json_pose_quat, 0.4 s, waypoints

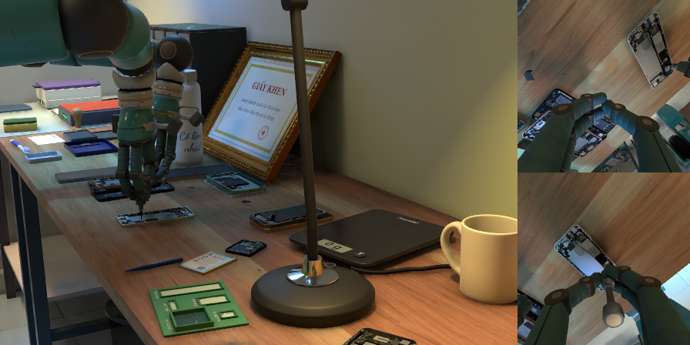R 517 -88 59, 0 0 -100, -70 -71 0, 3, tips 0 -9 145, 12 9 146, -12 13 145. L 580 46 54, -29 -12 -95, -70 -65 29, 0, tips 0 6 145, 12 -4 146, -12 -3 146. Base. Camera 172 -1256 391, 43 87 -25, 90 -45 -2
{"right": {"position": [0.517, -0.088, 0.059], "rotation": [0.001, 0.926, -0.378, 0.001], "gripper": 0.003, "thumb": [0.000, -0.009, 0.145], "index": [0.012, 0.009, 0.146], "middle": [-0.012, 0.013, 0.145]}, "left": {"position": [0.580, 0.046, 0.054], "rotation": [0.112, 0.903, -0.400, -0.109], "gripper": 0.000, "thumb": [0.000, 0.006, 0.145], "index": [0.012, -0.004, 0.146], "middle": [-0.012, -0.003, 0.146]}, "base": [0.000, 0.000, 0.000]}

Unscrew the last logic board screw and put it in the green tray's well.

{"right": {"position": [0.517, -0.089, 0.058], "gripper": 0.000, "thumb": [0.000, 0.005, 0.138], "index": [0.012, 0.004, 0.144], "middle": [-0.012, -0.004, 0.137]}, "left": {"position": [0.580, 0.046, 0.055], "thumb": [0.000, 0.004, 0.144], "index": [0.012, -0.002, 0.145], "middle": [-0.012, -0.002, 0.146]}}
